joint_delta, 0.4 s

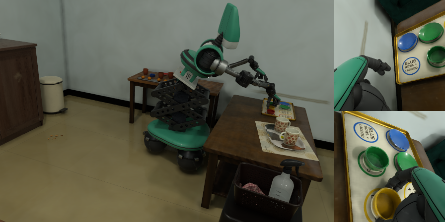R joints 96 -11 -87 39 60 -41 15, 693 174 490, 0 0 -100, 75 67 0, 52, tips 15 13 124, 24 80 126, 7 81 125, -10 42 58, -22 41 52. L joints 36 45 7 116 36 -85 21, 597 380 629, 0 1 -100, -99 -17 0, 96, tips 15 9 124, 24 -103 125, 6 -103 125, -10 -40 66, -21 -39 59. Torso joints 14. Base. Camera 194 -1912 1183, -16 91 -38, 98 20 8

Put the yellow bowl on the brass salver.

R499499500498499501500507t500497500i500504500m500503500r500499501l501499501 L500500500500500500500499t500500500i500500500m500500500r500500499l500500500 B500500500
